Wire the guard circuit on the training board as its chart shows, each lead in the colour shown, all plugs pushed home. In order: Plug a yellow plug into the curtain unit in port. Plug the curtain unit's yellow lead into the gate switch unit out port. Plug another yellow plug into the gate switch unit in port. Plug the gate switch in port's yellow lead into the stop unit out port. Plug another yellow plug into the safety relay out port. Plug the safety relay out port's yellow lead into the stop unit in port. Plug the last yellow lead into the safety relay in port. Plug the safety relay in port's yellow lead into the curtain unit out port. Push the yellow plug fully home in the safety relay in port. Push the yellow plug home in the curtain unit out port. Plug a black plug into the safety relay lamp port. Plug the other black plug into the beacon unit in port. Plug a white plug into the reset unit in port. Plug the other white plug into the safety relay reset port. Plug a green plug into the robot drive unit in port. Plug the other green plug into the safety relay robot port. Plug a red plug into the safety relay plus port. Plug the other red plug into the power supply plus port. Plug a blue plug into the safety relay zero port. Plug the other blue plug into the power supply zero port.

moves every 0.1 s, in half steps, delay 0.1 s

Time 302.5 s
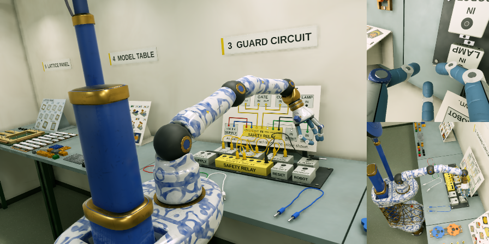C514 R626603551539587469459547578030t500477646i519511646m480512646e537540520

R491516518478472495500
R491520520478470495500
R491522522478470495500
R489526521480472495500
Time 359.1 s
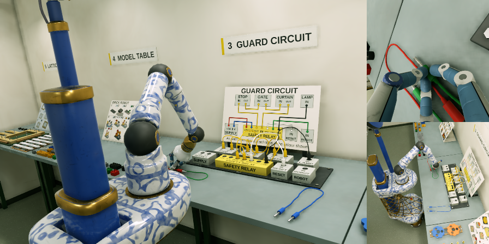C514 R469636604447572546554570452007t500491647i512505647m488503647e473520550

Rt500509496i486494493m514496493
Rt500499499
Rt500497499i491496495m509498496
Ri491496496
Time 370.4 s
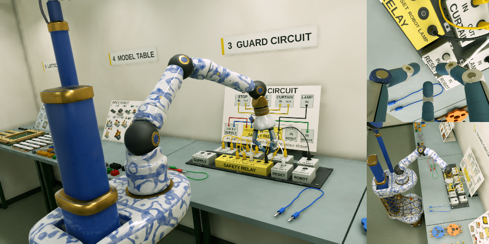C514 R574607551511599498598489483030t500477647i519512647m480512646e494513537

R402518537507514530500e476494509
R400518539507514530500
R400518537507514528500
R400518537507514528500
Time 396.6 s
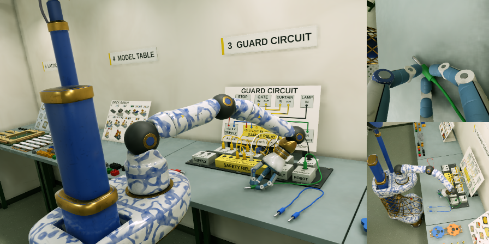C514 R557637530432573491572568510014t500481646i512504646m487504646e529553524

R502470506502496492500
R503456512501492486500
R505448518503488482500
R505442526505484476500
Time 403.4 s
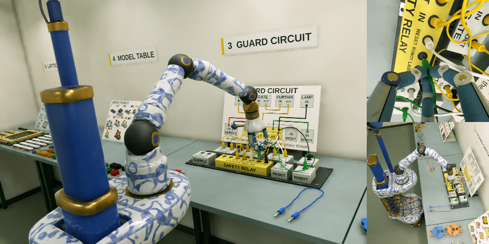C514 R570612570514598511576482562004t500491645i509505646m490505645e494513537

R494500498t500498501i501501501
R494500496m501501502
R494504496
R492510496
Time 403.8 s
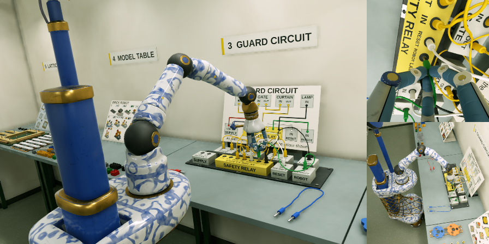C514 R569612569514598511576482562006t500490646i510505647m490506647e494512537

R494516498
R498518498
R500522498m502499499
R500528500
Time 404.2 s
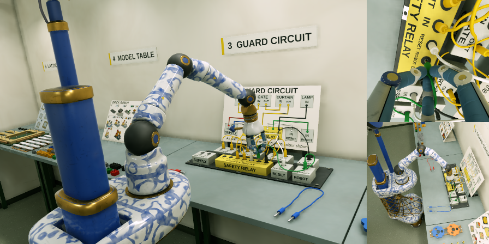C514 R568616569514598511576482562007t500490646i510506647m490506647e494513537

R500528500i498500499
R498530500i498500500
hold
R498514500i498499500
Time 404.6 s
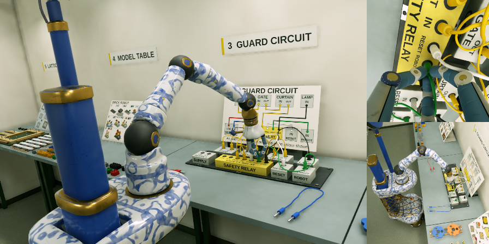C514 R568619569514598511576482562007t500490646i510506647m490506647e495514538

hold
hold
R498506500t500494500i503502500m497502499
R498504500t500489500i509505500m491505499
R500502500t500489500i512507499m489506499
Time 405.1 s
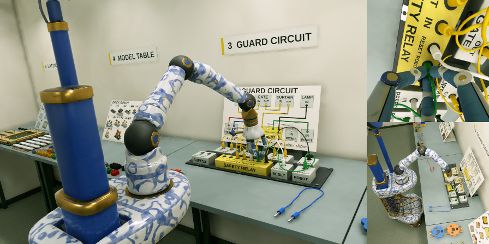C514 R568619569514598511576482562010t500486646i510507646m489507646e495514538

Ri512506500m489506500
R502494500i509505500m491505501
R500486500m492505501
R496462502498496502500i503501500m493504502
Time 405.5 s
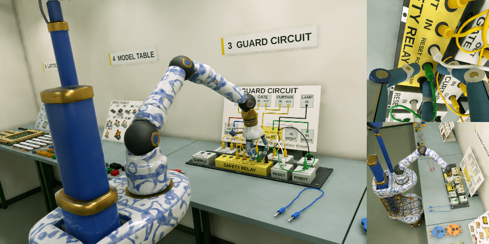C514 R568619569514598511576482563030t500477646i522513646m482510645e495514538

R490442504496490504500i501500500
R480448507492482508500i499499500e484486497
R470464509490476510500i496498500m502499500
R465478512487472513500i496497500m503499500
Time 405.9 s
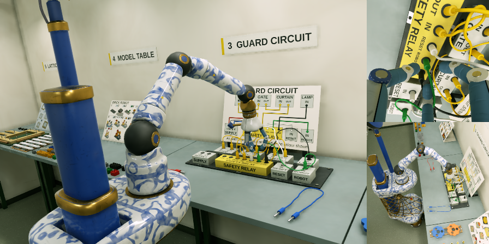C514 R564609570509599509570488570037t500477646i524514646m475514647e492510536

R461486514485470513500i496498500m505498500
R459492516485468513500i498499500
R457494516483468513500
R453498514483468511500m502499500
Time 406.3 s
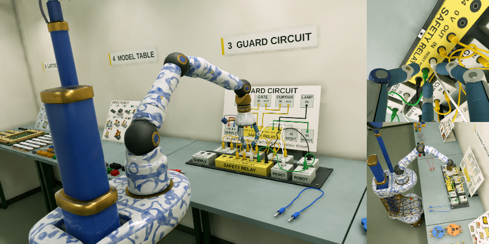C514 R556606572500600500555500584031t500477646i520512646m479512647e490511538

R445504517482468509500
R439508519480468509500
R435512521480468507500
R433516521480468507500
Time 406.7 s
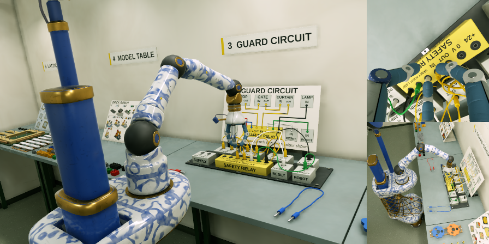C514 R543607576495598483529517594030t500477646i519511646m480511647e485514543

R431518521480468505500
R431518521480468503500e455522530
R429518521480466503500
R431518521480466501500
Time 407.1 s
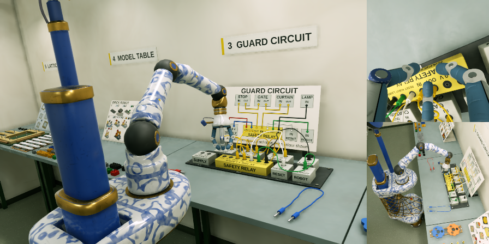C514 R529610580497595470508530595030t500477646i519511646m480511647e478517547

R431518521480468499500
R429518521480468499500
R427518522480468497500
R429518521480468495500
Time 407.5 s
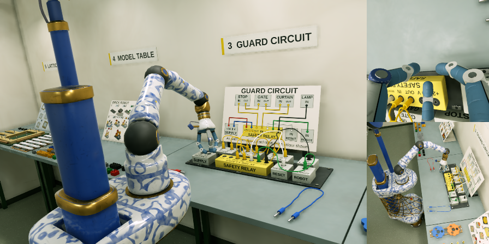C514 R512615584509589455482546587030t500477646i519511646m480511647e465524553

R429518521482466495500
R429518519482466493500
R429518519482468491500e435540513
R429520519482468491500
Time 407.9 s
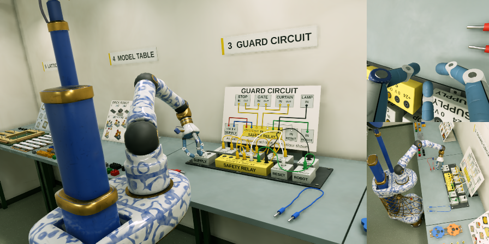C514 R499618588524582448466557575029t500477646i519511646m480511647e455528556

R429520519484468491500
R431522519486468491500
R431526517485470489500
R431532517485472489500
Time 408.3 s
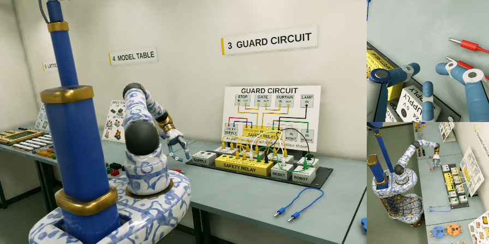C514 R484622593542573446455569557029t500477646i519511646m480511647e442537557

R437532517487474489500
R462520510494484492500
hold
hold
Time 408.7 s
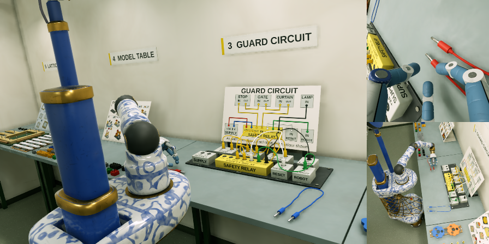C514 R472628596557564449452577542029t500477646i519511646m480511647e433548557

hold
R506508492511500512500
R513514483519500521500
R513516481521500521500
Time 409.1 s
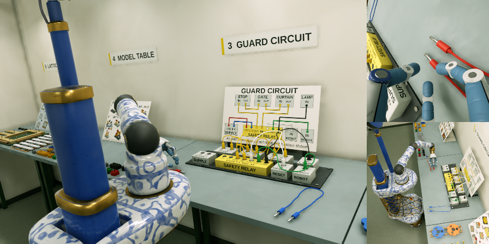C514 R473629595554570452448572546029t500477646i519512646m481511647e433541556

R509518486517500517500
R506520492511500512500
R504520496504500506500e500500500
R502520498e496510502
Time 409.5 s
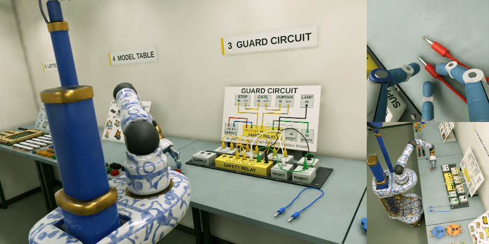C514 R474633593546579460441561553029t500477646i519511646m481511647e435534554

R500516500e498508500
R500508500e500504500
Ri501502501m499503501e500502500
hold
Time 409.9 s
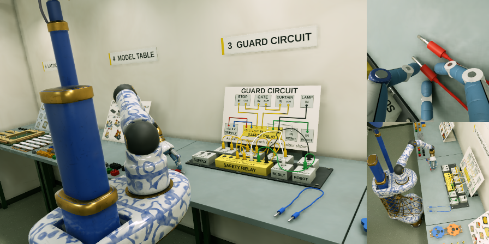C514 R474636593545580460440560553027t500477646i519509645m481508646e434536555

Ri501503502m499504501
Rt500502500i499502502m502502501
Rt500504500i497500501m504501501
Rt500504500i496500501m504500501
R502504498500500500500t500504501i496500501m504500501
R502504500t500504500i496500501m504500501
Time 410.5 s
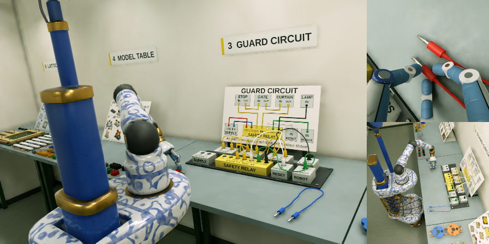C514 R474636592545580460440560553018t500482647i515507646m485506646e434536555

Rt500505500i496500501m504500501
Rt500506500i500502501m502501501
Rt500505500m500502500
Rt500501499i497501499m503501499
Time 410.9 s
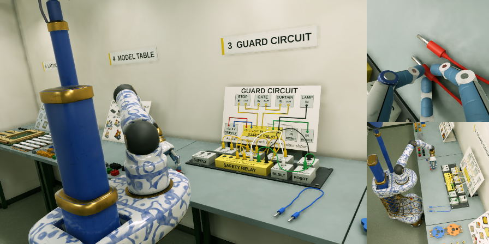C514 R474636593545580460440560553013t500486647i514505647m487505647e434536555

Rt500504497i492498497m508498497
Ri491497496m509497496
Rt500505497i490497496m509497496
Rt500506497i490496495m510496495
Rt500506497i489496495m511496495
Rt500507497i488495494m512495494
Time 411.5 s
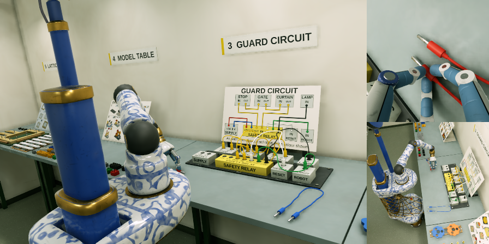C514 R474636593545580460440560553010t500488645i513505646m488505646e434536555

Rt500497499m512496494
Ri491497496m508497496
Rm508498496
Rt500496500i492499497m508499497
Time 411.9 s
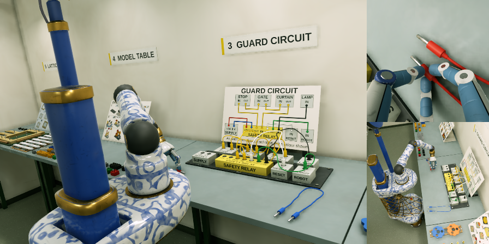C514 R474637593545580460440560553011t500485645i513503646m488503646e434536555

Rt500495501
Rt500497501
hold
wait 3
R502488500502502502500
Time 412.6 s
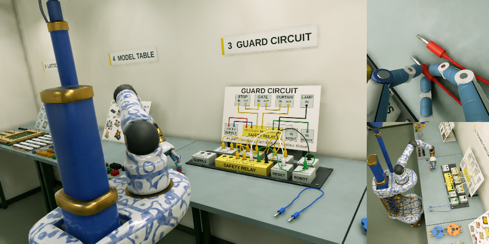C514 R474637592545580460440560553014t500481645i513503646m488503646e435536555

R504476500502506504500
R510468500504512506500
R516466501508518508500
R522460503510524510500
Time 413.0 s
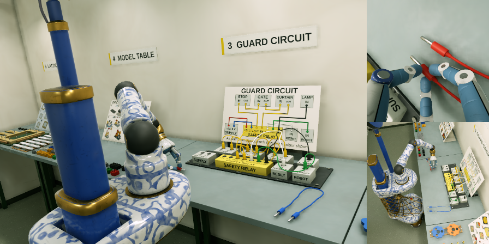C514 R475633592541582460441558557014t500481645i513503646m488503646e437532554

R526458503513528511500
R530462505515530511500
R534464504515530511500
R538466504516532509500
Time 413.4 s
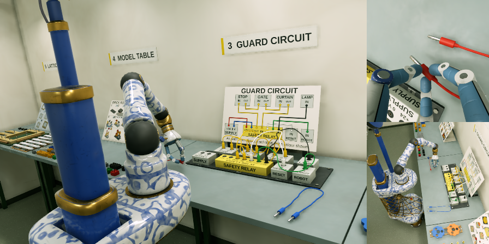C514 R480624593527588461450547573014t500481645i513503646m488503646e445524552

R540466504516532509500
R542468504518532507500
R542470504518532507500
R540468502518530505500e527474483
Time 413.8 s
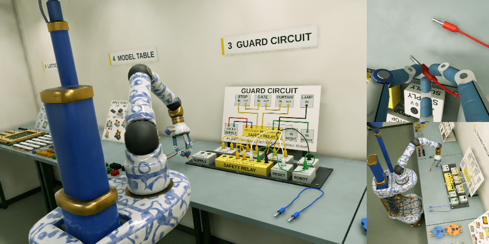C514 R490616595511595470470532590014t500481645i513503646m488503646e456515549

R540468504518530505500e523474481
R540470504518532503500
R540470504520532503500
R540470502520530501500
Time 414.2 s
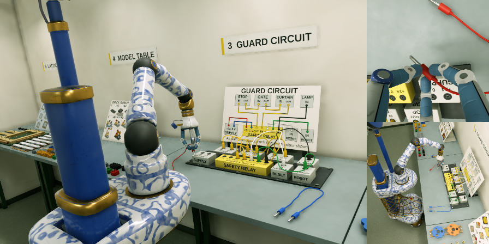C514 R498610596502598482491518598014t500481645i513503646m488503646e462510544

R542470502520530499500
R542474504520530499500
R546480504522530497500
R550486504524528495500
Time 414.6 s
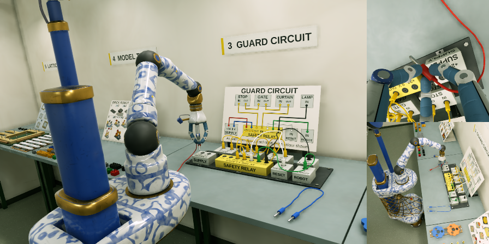C514 R508604597499600498514502599014t500481645i513503646m488503646e466504540

R554492503526526493500
R558498505528524493500
R560502505528522491500
R560502505525522489500
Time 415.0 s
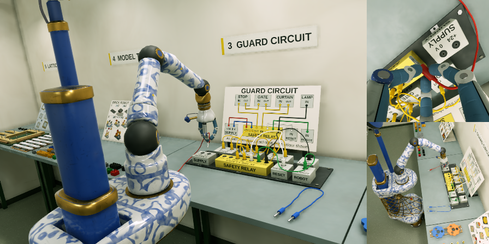C514 R520603599505598517533483593014t500481645i513503646m488503646e470501536

R556506505525522489500
R550512506523520489500
R542520506519518489500
R528534503515514489500
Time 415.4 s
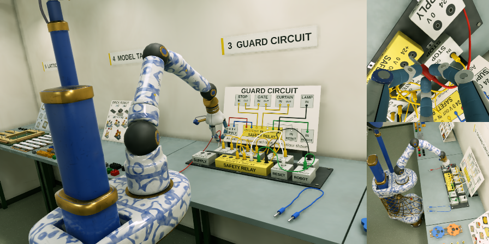C514 R531604600515594531544466583014t500481645i513503646m488503646e473500534

R516542501512510491500
R508530500
hold
hold
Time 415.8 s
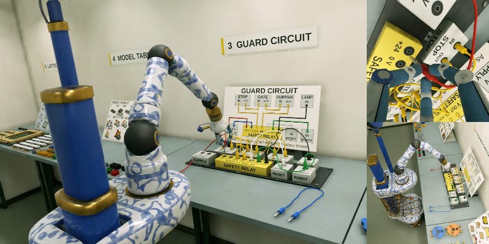C514 R536611601523590537548457576014t500481645i513503646m488503646e477502535

hold
R498510502
R498520504
R498520504
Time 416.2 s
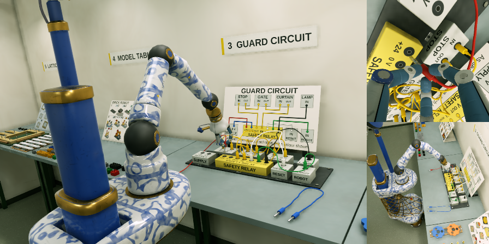C514 R536613601523590537548457576014t500481645i513503646m488503646e478503536

R500514500
R500510500
R498508500
R498504496
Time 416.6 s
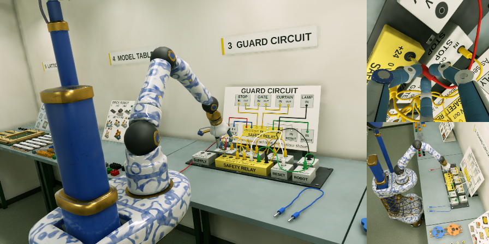C514 R536616602523590537548457576014t500481645i513503646m488503646e479504537

R498500492
R496498492
R496498492
R496498490
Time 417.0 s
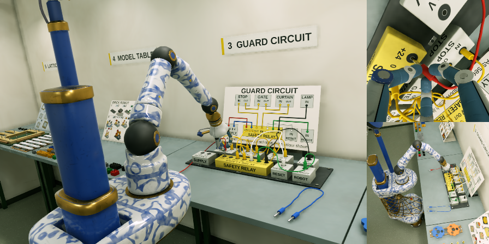C514 R535616600523590537548456576014t500481645i513503646m488504646e479503536

R496500490
R494500492
R494502492
R494502490
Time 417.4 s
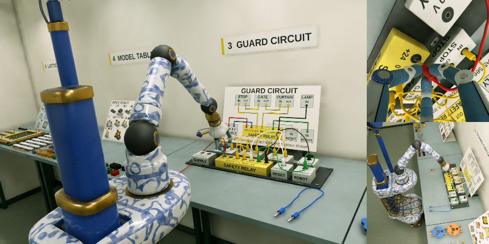C514 R534616599523590537548456576014t500481645i513503646m488504646e479502534

R496502490
hold
hold
hold
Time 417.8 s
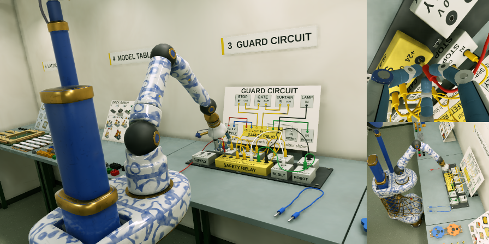C514 R533616597523590537548456576014t500481645i513503646m488504646e480502533

Ri496499498m504499498
R500502500i499500500m501500500
Rt500499500i501501500m499501500
Ri501501500
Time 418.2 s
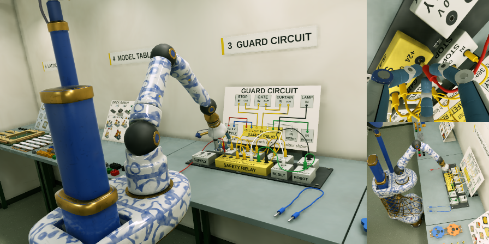C514 R533617597523590537548456576015t500481645i514503646m487504647e480502534

R500500500t500501500
R500498500t500502500
R500492502494500504500t500503500e477508515
R502480506483502513500
R500474510473502517500t500501500
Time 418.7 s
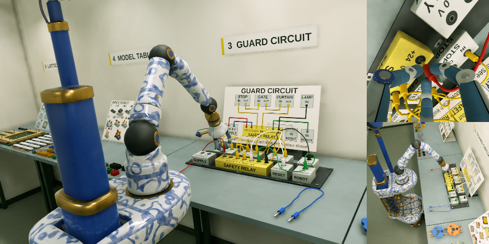C514 R533616597520592534549461578015t500483645i515504646m486505646e478502535

R502478508469500520500
R502486504475500515500t500499500i503503500m497503500
Rt500498501i502504500
R500498500496500502500i502504500m497503500
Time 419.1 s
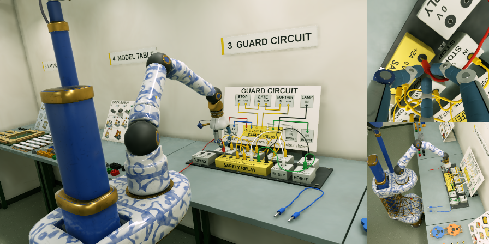C514 R533612598509598515553482583017t500483645i516505646m486506646e474509542

Rt500498501m498502500
Ri500502500
Rm500501500
hold
R500500500t500505500i496498500m504498500
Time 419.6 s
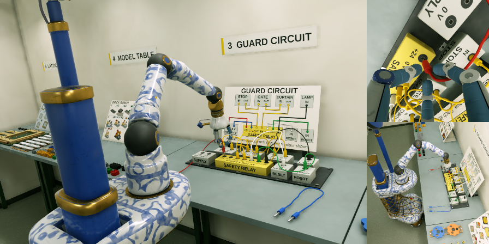C514 R533612598509599515553483583022t500481646i516509646m483509646e474510543

R496502500500500498500
R494502498t500505500m504498500
Rt500505500i496498500m504498500
Rt500502499i498499499m502499499
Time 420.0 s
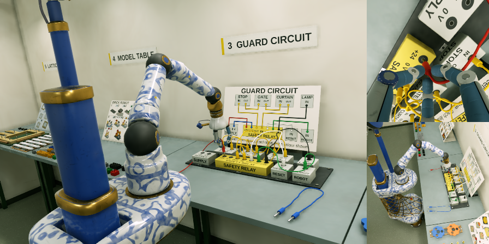C514 R532612598510598515553482583013t500486647i513507646m487507646e473510543

R502500496t500508496i489494494m511494494
R504502494t500501500i499500500m501500500
R504506494t500505498i493496497m507496497
R502512496t500502499i496499498m504498498
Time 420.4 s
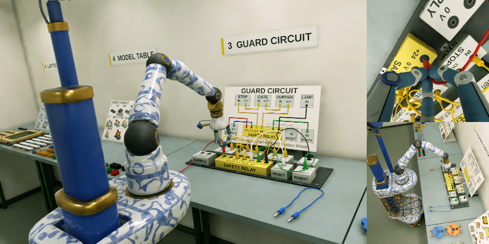C514 R533612597510598515553482583004t500491645i509505645m491505645e473509542

R500520498i496498498m505498498
R500524498
R500526498
R500528498
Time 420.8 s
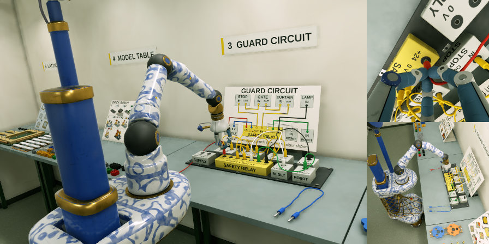C514 R533615597510598515553482583002t500492644i508504644m492504644e474510543

R500532500t500502499
R500530500
Ri495499498m505498498
Rt500502500i495499499m504499499
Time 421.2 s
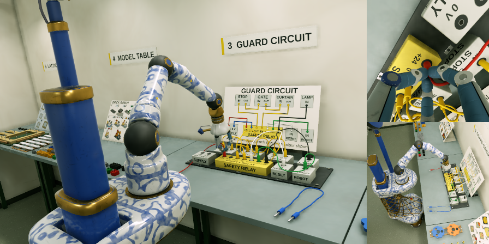C514 R533619597510598515553482583002t500492644i509504644m491504644e475512544

R498514500
hold
Rt500500499i496499499
R498508500t500494501i502502501m498502501
R498506500t500488502i508506502m492506502
R500504500t500486502i510507502m490507502
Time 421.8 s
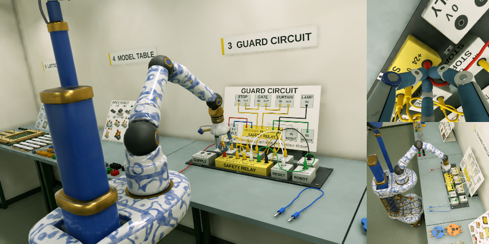C514 R533619596510598515553482583004t500491645i509504644m491504645e475512544

R500496500i509506502m490507502
R500490500m494504501
R496478500498500502500m498501500
R492456500494502504500i501501500
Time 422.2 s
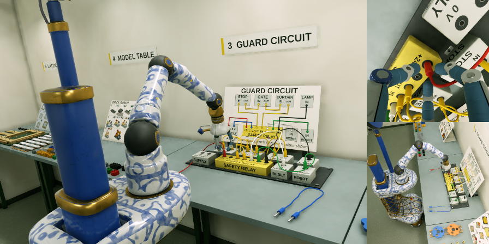C514 R533618596509598515553483583030t500477647i519511647m480512647e475511543

R486446499488502507500
R476454499483502511500e486502507
R468470498477502515500e491516516
R460486496473502517500e499528522
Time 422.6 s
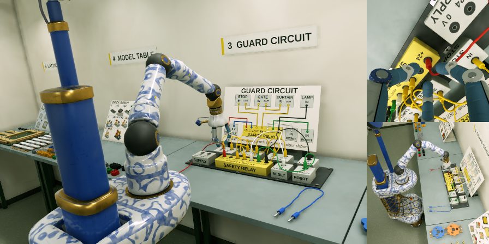C514 R528608596503600505555494584030t500477647i520512647m480511647e472511544

R452502494471502519500
R444514495471504521500
R438524493469504522500
R435530491469502522500
